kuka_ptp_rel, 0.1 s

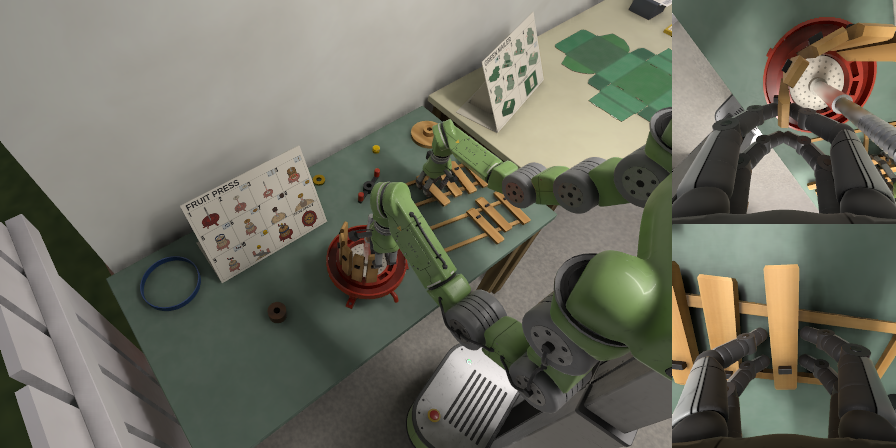R joints 18 34 -2 52 148 101 59, 571 -356 -17, 0 -1 -100, 31 95 -1, 36, tips 18 -26 147, 18 26 147, -18 26 147, -18 -26 147. L joints -15 -11 66 60 63 -152 -145, 489 84 176, 0 -1 -100, 73 -69 1, 6, tips 19 10 146, 18 -12 146, -18 -5 145, -18 5 145. Torso joints 780. Base. Camera 201 627 1220, 36 -43 -83, -77 -63 0

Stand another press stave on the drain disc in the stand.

R: PTP_REL {A1 -0.01, A2 0.05, A3 -0.03, A4 -0.06, A5 0.02, A6 -0.05, A7 0.03}
R: GRIP(28.6)
R: SET_thumb({thumb_x 0.0, thumb_y 2.5, thumb_z 0.0})
R: SET_index({index_x 0.0, index_y -3.1, index_z 0.0})
R: SET_middle({middle_x 0.0, middle_y -2.6, middle_z 0.0})
R: SET_ring({ring_x 0.0, ring_y 3.7, ring_z 0.1})
L: PTP_REL {A1 0.06, A2 0.25, A3 -1.48, A4 0.78, A5 -0.92, A6 1.10, A7 -0.98}
L: GRIP(0.0)
L: SET_thumb({thumb_x 0.0, thumb_y 6.6, thumb_z 3.4})
L: SET_index({index_x 0.0, index_y -9.4, index_z 5.5})
L: SET_middle({middle_x 0.0, middle_y -8.3, middle_z 5.2})
L: SET_ring({ring_x 0.0, ring_y 8.4, ring_z 5.2})
